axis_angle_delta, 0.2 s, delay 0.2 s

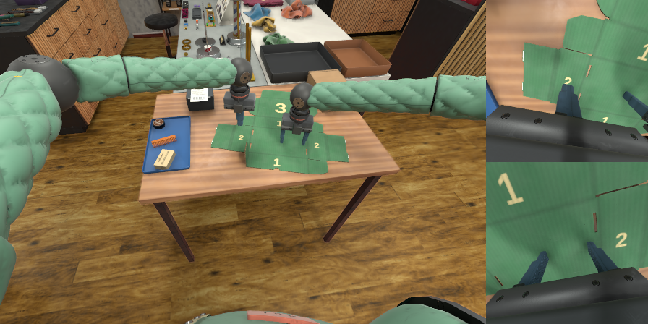R 771 -260 15, 0 0 -100, -22 -97 0, 76. L 832 -52 76, -1 -1 -100, -22 -97 1, 0. Head -5 50. Camera 139 -8 667, 63 -5 -77, -8 -100 0

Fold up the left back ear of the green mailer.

right position: -0.1 -0.1 -1.2; rotation: 0.81 -0.04 -0.58 0.1; gripper: 7.6
left position: 8.6 1.6 -3.3; rotation: 0.02 -1.00 0.06 0.3
